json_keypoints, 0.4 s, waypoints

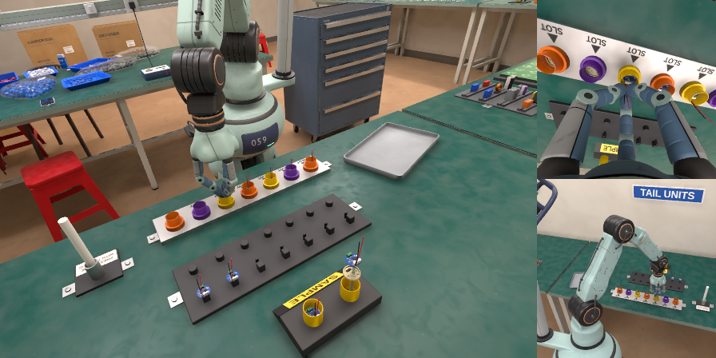R 345 -275 59, 1 -2 -100, 32 95 -2, 1, tips 0 -9 146, 6 4 147, -8 4 147. Base. Camera 853 -441 439, -72 40 -57, 54 84 -9
{"arm": {"points": [343.8, -272.0, 179.1, 342.0, -284.5, 59.3, 348.6, -264.7, 58.9], "thumb": [0.0, -9.0, 146.4], "index": [6.3, 3.7, 147.0], "middle": [-8.2, 3.9, 147.0]}, "base": [0.0, 0.0, 0.000]}

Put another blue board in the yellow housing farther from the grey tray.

{"arm": {"points": [332.6, -270.1, 182.9, 340.6, -284.3, 63.6, 347.4, -265.3, 63.5], "thumb": [0.0, -8.0, 145.9], "index": [4.2, 3.3, 146.1], "middle": [-6.9, 3.4, 146.6]}, "base": [0.1, 0.0, 0.000]}
